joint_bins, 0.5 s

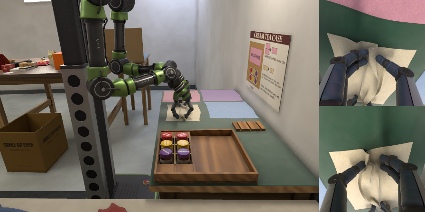R joints -32 -12 108 -24 -65 -140, 408 -62 18, -1 0 -100, -100 7 1, 29, tips 0 -22 145, 12 24 147, -12 25 147. L joints -22 -15 111 -19 -60 -149, 414 117 16, 0 0 -100, 100 7 0, 16, tips 0 17 144, 12 -16 145, -12 -16 146. Torso joints 719. Base. Camera 372 -1144 487, -7 93 -35, 100 6 -5

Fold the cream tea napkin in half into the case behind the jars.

128 128 128 128 128 128 0 128 144 121 128 116 123 128 115 123 128 128 128 128 128 128 59 128 131 129 128 126 129 128 126 129 128 128 128 128
